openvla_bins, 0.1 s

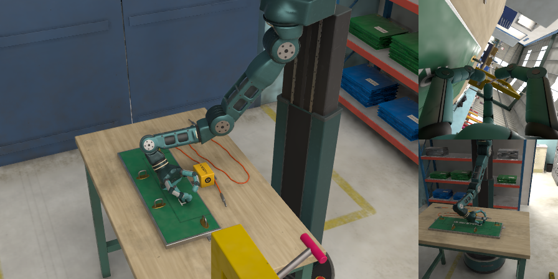R -59 195 1948, 69 56 -46, 8 -69 -72, 23, tips 0 -15 135, 19 11 137, -19 11 137. Base. Camera 2148, 0 -83 -56

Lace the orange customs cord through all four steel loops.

118 118 155 140 133 138 48 128 127 128 128 128 128 128 128 128 128 128 128
